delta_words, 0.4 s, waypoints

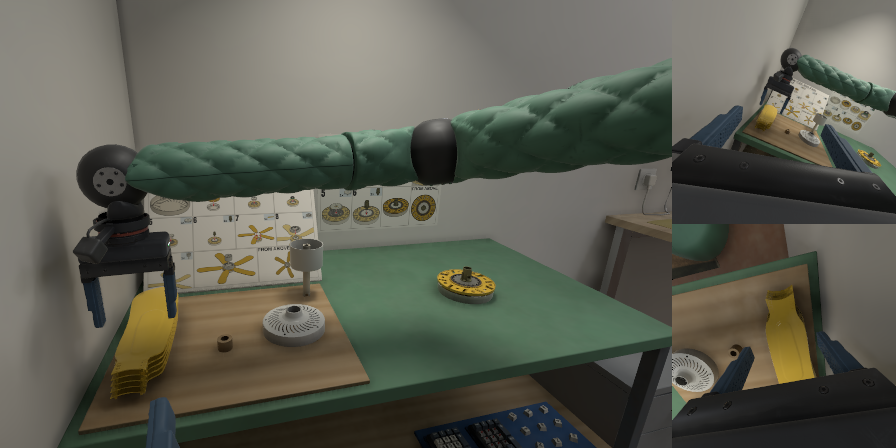R -297 299 497, 1 100 -1, -96 1 -29, 88. L -161 203 166, -37 -8 93, 92 -20 35, 110. Base. Camera 416, 1 29 96, 100 -3 0

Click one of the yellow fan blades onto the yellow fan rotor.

R left 4 down 54 away 6 tipaway 1 cw 2 tipleft 1 L tipaway 0 B500500500
